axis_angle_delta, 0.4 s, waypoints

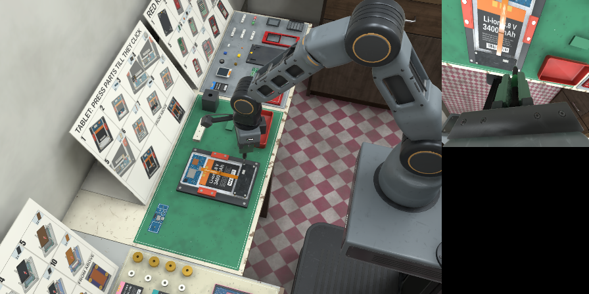R 471 -10 109, 0 0 -100, 43 -90 0, 13. Base. Camera 294 742 1121, 19 -57 -80, -96 -30 -1

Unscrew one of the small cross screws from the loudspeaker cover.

position: 0.0 0.1 -0.3; rotation: 0.00 0.00 1.00 55.9; gripper: 0.7
base: 0.0 0.0 0.0
